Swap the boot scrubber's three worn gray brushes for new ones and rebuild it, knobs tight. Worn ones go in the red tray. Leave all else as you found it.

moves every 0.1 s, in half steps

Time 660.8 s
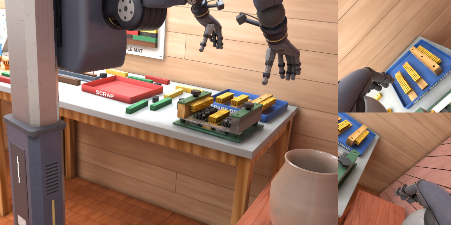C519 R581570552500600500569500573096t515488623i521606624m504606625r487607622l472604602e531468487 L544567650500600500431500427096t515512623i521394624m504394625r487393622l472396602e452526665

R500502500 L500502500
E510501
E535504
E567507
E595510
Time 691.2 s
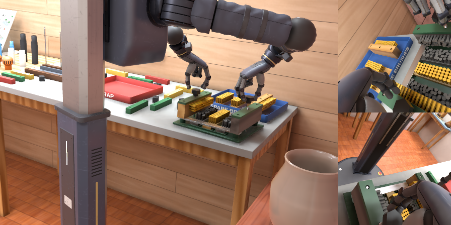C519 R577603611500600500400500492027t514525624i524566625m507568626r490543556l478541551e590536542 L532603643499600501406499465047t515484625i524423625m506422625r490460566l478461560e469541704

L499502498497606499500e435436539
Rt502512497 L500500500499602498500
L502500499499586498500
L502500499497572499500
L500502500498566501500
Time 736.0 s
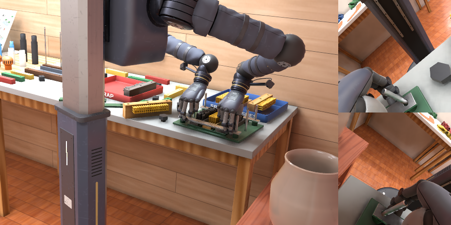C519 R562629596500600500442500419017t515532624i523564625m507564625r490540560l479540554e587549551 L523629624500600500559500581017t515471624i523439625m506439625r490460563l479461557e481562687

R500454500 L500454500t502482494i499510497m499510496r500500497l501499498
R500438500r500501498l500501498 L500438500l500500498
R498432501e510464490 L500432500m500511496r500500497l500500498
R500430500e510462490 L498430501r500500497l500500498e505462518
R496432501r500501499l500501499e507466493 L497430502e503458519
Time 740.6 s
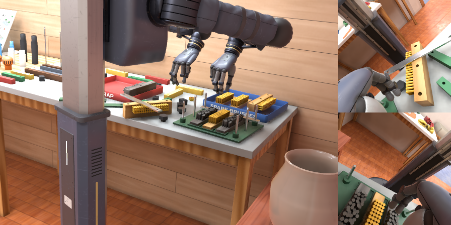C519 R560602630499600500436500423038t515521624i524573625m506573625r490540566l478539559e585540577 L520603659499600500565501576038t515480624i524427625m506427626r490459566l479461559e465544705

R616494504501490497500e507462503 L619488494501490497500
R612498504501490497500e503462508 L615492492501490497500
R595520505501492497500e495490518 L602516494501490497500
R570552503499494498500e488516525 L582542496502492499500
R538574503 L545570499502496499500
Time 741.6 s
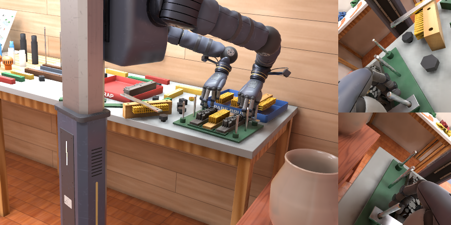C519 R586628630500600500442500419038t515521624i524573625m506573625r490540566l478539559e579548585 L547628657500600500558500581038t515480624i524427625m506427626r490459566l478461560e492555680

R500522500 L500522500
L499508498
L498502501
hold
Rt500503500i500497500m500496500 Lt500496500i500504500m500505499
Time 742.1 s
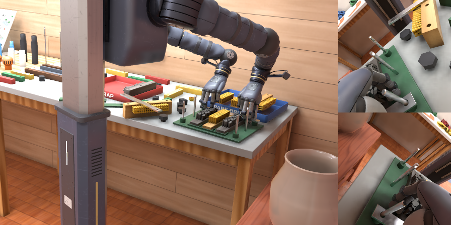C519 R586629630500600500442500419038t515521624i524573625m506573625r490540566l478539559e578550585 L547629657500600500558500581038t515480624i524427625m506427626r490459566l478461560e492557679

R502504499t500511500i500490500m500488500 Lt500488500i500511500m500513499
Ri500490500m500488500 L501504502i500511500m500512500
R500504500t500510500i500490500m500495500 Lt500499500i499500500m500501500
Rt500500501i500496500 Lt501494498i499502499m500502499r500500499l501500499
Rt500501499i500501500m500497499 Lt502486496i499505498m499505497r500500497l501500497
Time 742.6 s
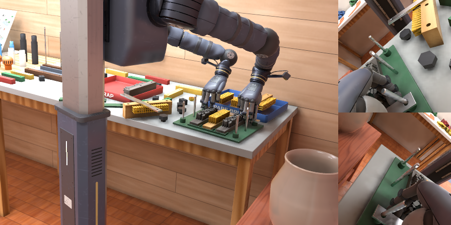C519 R586630630500600500442500419020t515529625i524563625m506564626r490540566l478539559e578550586 L548629657500600500558500581022t515472624i524434625m507435625r490459566l479461560e492557679

R500498500t501509497i499498499m500493498r500500498l501500499 L500500500t502479493i499511497m499510496
R500478500t502518494i499494498m499490497r500500497l501500497e510480493 L500478500t501482495r500500497e499482513
R500456500t502520494i499492498m499490496e517468489 L500454500r500500497l501499497e495470525
R500440500i499491497m499489495r500500497e519464485 L499440498
R498434501501500502500r500500497l501500498e518466480 L499434498r500500497
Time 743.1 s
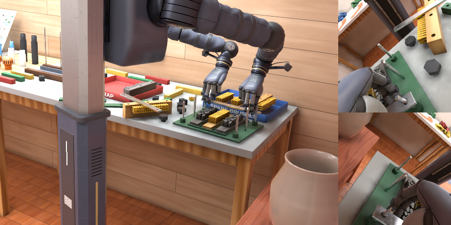C519 R586619630500600500442500419017t515531624i524563625m506563626r490540563l479540556e581545583 L548619657500600500558500581017t515469624i524437625m506437625r490460561l479460555e491552683

R498432501l501501498e517464482 L500432500r500500497l500500498
R497432499r500500497l500500498e515460487 L498432501
R486430500l500500498 L488432501r500499497l500500498
R467436501500504500500i499492498r500501497l500500498 L472436505500502500500
R430458504500508500500 L435458510500508500500
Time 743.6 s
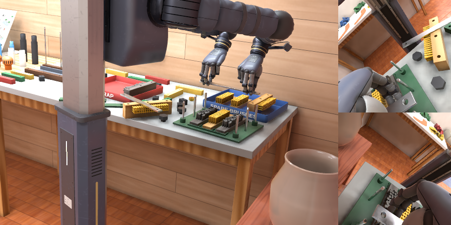C519 R581601630500600501440501420017t515531624i524562625m506562625r490540559l479540553e585535579 L543601658500600501560499580017t515469624i524437625m506437625r491459557l479460552e487543691

R396482503500510500500 L405480516498510501500r499499499l500499499e425490560
R376496506500512500500r500501498l500501499 L388498520498512501500e412496559
R372502507498512501500 L386506521498512501500e409500552
R371506505498512501500 L385508520498512501500r500499499l500499499e405500545
R372506504501514502500 L385506520499512503500e405496538
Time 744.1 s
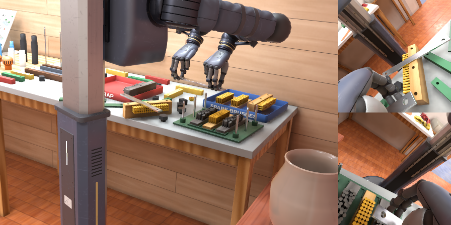C519 R550600632501600500433500426017t515531624i524562625m506562625r490542557l478541552e584537580 L516600664501600500567500574017t515469624i524437625m506437625r490458556l478459551e463542706

R372506507501514502500r499501499l500501499 L385508520499512503500e405496531
R372506507501512502500 L385508520500514500500e400494524
R374508506501512502500 L385510520500514500500e400492517
R381516506500512500500 L391518518498512501500e405496509
R410542503498510501500 L420544513499508503500e431510501
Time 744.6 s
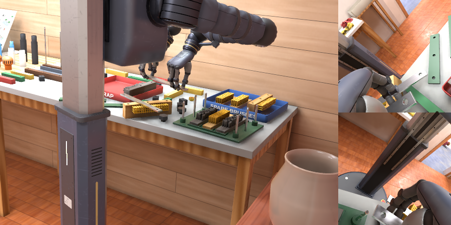C519 R513603634501600500424501435017t515531624i524562625m506562625r490542556l478542551e577543592 L483603670501600500576499565017t515469624i524437625m506437625r490457556l478458551e436541713

R446566503501506502500 L452568508499506503500e463520496
R478578503 L479580502e488528493
R496576501 L496578501e504530492
R502558499 L502560499e508522494
R500538500 L500538500
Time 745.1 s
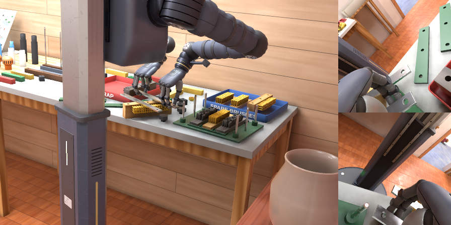C519 R508621635500600500423500436017t515531624i524562625m506562625r490542556l478542551e571553594 L478621671500600500577500563017t515469624i524437625m506437625r490457556l478458551e432547711

R500518500 L499518498
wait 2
R500502500 L500502500
Rt500514496i499494498m500492497r500501500 Lt501487496i499507498m500507498
Rt500505499i500498499m500497499r500501500 Lt500496499i500502499m500502499
Rt500499500i500501500m500501500r500499500 Lt500501500i500499500m500499500
R500500500t500498500i500502500m500502500r500499500 Lt500502500i500498500m500498500
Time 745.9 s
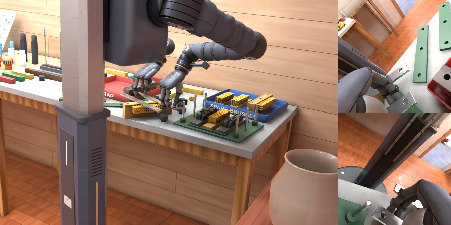C519 R508623635500600500423500436019t515529624i524563625m507563625r490543556l478542551e571554594 L478623671500600500577500563019t515470624i524436625m506436625r490457556l478458551e433548711

Rt500497500i500504500m500503500 Lt500503500i500497500m500497500
Rt500496500i500504500m500504500 Lt500504500i500496500m500496500
R499498498t500489500i500512500m500512500r500500503l500498504 L500500500t500512500i500488500m500489500r500500503l500501504
R499480498m500512500r500499504l500499503 Li500490500m500490500r500501503l500501503
R502458499r500499507l501498506 Lr500502507l501502506
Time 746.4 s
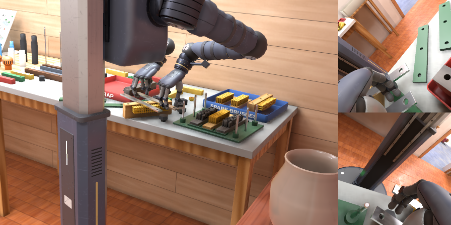C519 R508621635500600500423500436035t515522624i524571625m507571626r490542558l478541553e571553594 L478622671500600500577500563035t515478624i524428625m506428625r490458557l478459552e433548711

R504436502500502500500i500503500l501500503e517460500 Lm500497500r500501504l500500503
R511424505498508501500r500499504l500500503e521454498 L500498500l500500503
R537434516498526501500r500499503l500500502e530460477 L502478499r500500502l500500502
R566454530500544500500r500500502 L507454496500494500500
R587476540500558500500i500501500r500500502 L530440484500476500500r500500502
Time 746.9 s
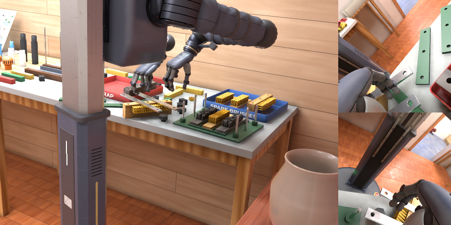C519 R516603639500600500412500452046t515517624i524577625m507578625r490540565l478540558e578543589 L479617671500600500576500565045t515483624i524423625m506423625r490459563l478460558e432546711

R595492544500564500500l501500501 L559440470500454500500r500500502l501500501
R599498546500566500500e527488448 L586458459500434500500r500500502
R599500546500566500500l500499501e522490454 L600478452500422500500
R599498546500566500500l500499501e518492459 L606488450500418500500r500501501l500501501
R598500545500566500500e514492467 L606488450499416498500e538506496
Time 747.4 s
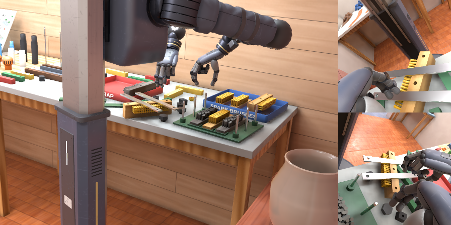C519 R543601651500600499401500513046t515517624i524577625m507578625r490540566l478539559e585541576 L502606659499600501524500597045t515483624i524423625m506423625r490459566l479461559e441546711

R592498544502564499500e511490473 L607488447499414498500e540502495
R582498539502556499500e508492480 L607488447499414498500
R562498528502542499500 L603488449501418497500
R542500520501528497500 L602488450501420497500
R521502510499514498500 L600498452501420497500
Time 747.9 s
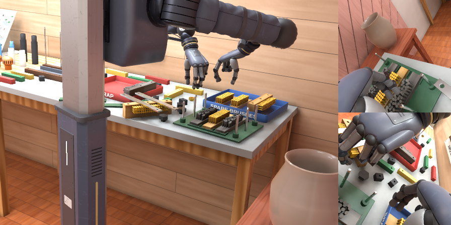C519 R563600660500600500417500556046t515516624i524577625m507578625r490540566l478539560e587540572 L531602645499600500448499585045t515483624i524423625m506423625r490460566l479461560e454546708

R504502502500504500500 L594512453501426497500
L565544468501450497500
L532574486501474497500
L508584497
L500578500
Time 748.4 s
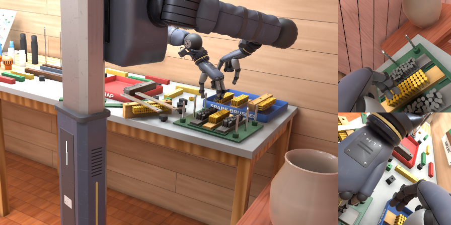C519 R564600660500600500419500558046t515516624i524577625m507578625r490540566l478539560e587540571 L545615637499600499419500558045t515483624i524423625m506423625r490460566l479461560e464555701

L498560501
L499544498
L500526500
R500502500
L498506501m500497501
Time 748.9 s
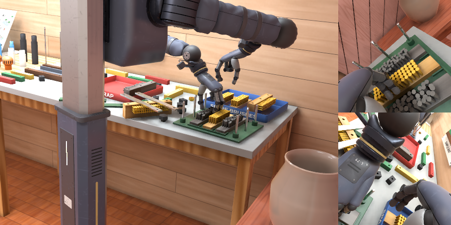C519 R564600660500600500418500558046t515516624i524577625m507578625r490540566l478539560e587540572 L545624638501600500419501558044t515483624i524423625m506425624r490460566l479461560e463560699

hold
R502504503 Lt500497500i500502500m500501501
R502516521505500497500 L500508500t500489501i500511501m500510501
R503530544512500492500 L498510501502500503500t500488501m500511501
R507546570518500488500 L498510501t500496500i500504500m500503500
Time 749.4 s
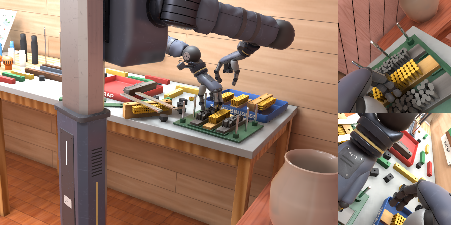C519 R564603663502600502418500558046t515516624i524577625m507578625r490540566l478539560e585542575 L545624637501600500419501558034t515478625i524429626m506430625r490460566l479461560e464560699

R508558591525500483500 Lt500496498i499499499m500501499r500500499l500500499
R507562596526500482500e461536560 Lt501487496i499502498m500504497r500500497l501499498
R508560594525500483500e455532559 L497506502t502481494i499507498m500508497l501499497
R507548575520500484500 L498486501t501483495m500509497r500500497
R505534550514502488500 L498462501t501483496i499509498m499511497r500500497l501500498e505474511
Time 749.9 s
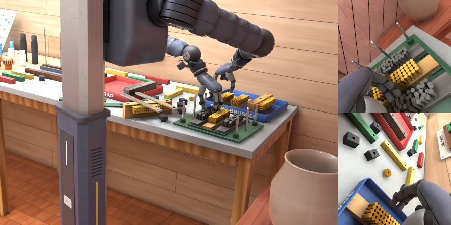C519 R567618690518595524418500558046t515517624i524577625m507578625r490540566l478539560e575551591 L545623638500600500419500558029t515474623i524430625m507430625r490460563l479460557e464560699

R502516525508502494500 L500440500r500500497l500500498e506464515
R500506507 L499434498r500500497l500500498e506462515
R500502500 L501432497r500500497l500500498
L500432500
L497430502t501482495m500509497r500499498l500499498
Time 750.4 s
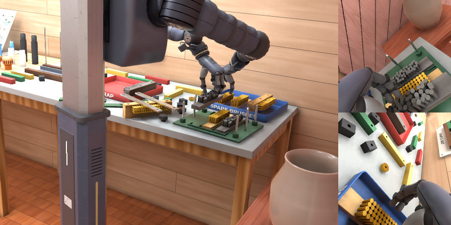C519 R568620693520594527419500558046t515517624i524577625m507578625r490540566l478539560e572553593 L545605638500600501419499558029t515475624i523431625m506431625r490460559l479460554e465550703

L491432508
L469448529
L443468551r499499498l500499498
L425488568498498501500e404474533
L416502576
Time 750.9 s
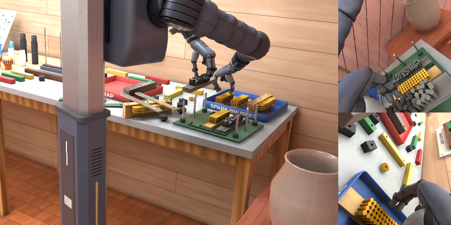C519 R568620693520594527419500558046t515517624i524577625m507578625r490540566l478539560e573553593 L536593646500600501419499558029t515475624i523431625m506431625r490459557l478459552e451542710

L413510578r500498499
L415510577
L416510576
L416510576
L415510577
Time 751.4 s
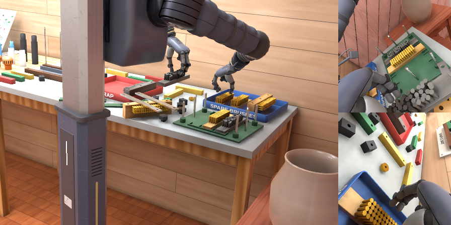C519 R568620693520594527419500558046t515517624i524577625m507578625r490540566l478539560e572553593 L510595670499600500418500558029t515475624i523431625m506431625r490457556l478459551e418538712

L416510579
L416510579
L416508579
L415510577501500502500
L415510577
